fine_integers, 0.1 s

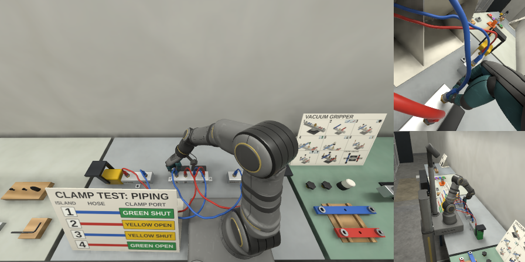R 289 259 100, -16 -10 -98, -13 99 -8, 2, tips 11 29 104, 14 49 105, 6 38 53. Base. Camera 17 159 700, 66 0 -75, -1 -100 0
28940,25889,9954,1873,-29638,1290,166,1143,2892,10429,1437,4851,10507,577,3784,5259,0,0,0

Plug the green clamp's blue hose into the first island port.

29069,25962,9623,1856,-29662,1313,0,1837,5993,8829,1947,1868,8760,576,3786,5249,3,-6,0
